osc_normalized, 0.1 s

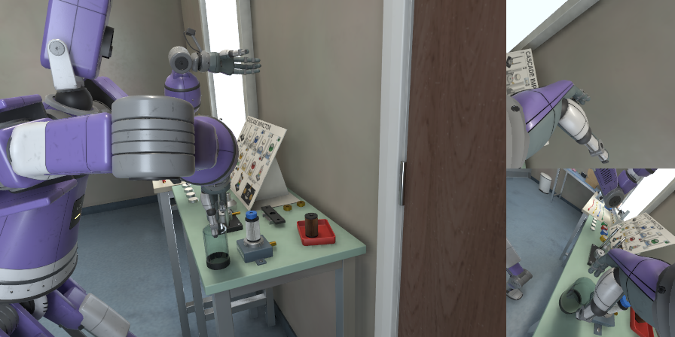R 348 24 111, 0 0 -100, -11 99 0, 75, tips 15 2 124, 24 91 126, 6 92 125, -10 40 66. L 483 400 498, 94 -33 3, -32 -90 28, 96, tips 15 12 123, 21 -106 124, 4 -106 125, -13 -107 122. Base. Camera 442 -757 473, 1 96 -28, 100 -4 -8

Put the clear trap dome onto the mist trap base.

[0.002, -0.001, -0.038, 0.000, 0.000, 0.000, -0.55, 0.000, 0.000, 0.000, 0.000, 0.000, 0.000, 0.000, 0.000, 0.000, 0.000, 0.000, 0.000, 0.000, 0.000, 0.000, 0.000, 0.000, 0.000, -1.00, 0.000, 0.000, 0.000, 0.000, 0.000, 0.000, 0.000, 0.000, 0.000, 0.000, 0.000, 0.000, 0.000, 0.000, 0.000]
